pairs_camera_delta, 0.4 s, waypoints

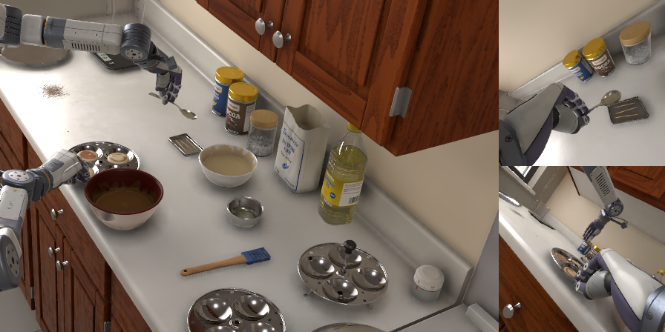R -422 25 1774, 21 35 91, 44 -87 24, 0, tips 15 37 125, 21 51 126, 4 52 124, -13 50 122, -28 49 109. L -218 -180 1971, -9 81 57, -61 41 -68, 4, tips 15 -38 124, 21 -57 125, 4 -56 125, -12 -55 121, -28 -53 109. Base. Camera 1073, 12 -83 -55

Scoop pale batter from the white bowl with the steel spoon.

R: position x=+0 y=+0 z=+0 rotation rx=+0.1 ry=+0.0 rz=+0.1 grip=+1 thumb thumb_x=+1 thumb_y=+12 thumb_z=-4 index index_x=-1 index_y=-5 index_z=-2 middle middle_x=+0 middle_y=-1 middle_z=+0 ring ring_x=+1 ring_y=-4 ring_z=-2 little little_x=+0 little_y=+0 little_z=+0 | L: position x=+68 y=+28 z=-69 rotation rx=+5.4 ry=+3.5 rz=+15.9 grip=-4 thumb thumb_x=-1 thumb_y=-11 thumb_z=-4 index index_x=-1 index_y=+7 index_z=-3 middle middle_x=+0 middle_y=+3 middle_z=-2 ring ring_x=+0 ring_y=+1 ring_z=+0 little little_x=+0 little_y=+0 little_z=+0 | base forward=+0 left=+0 turn_left=+0.0
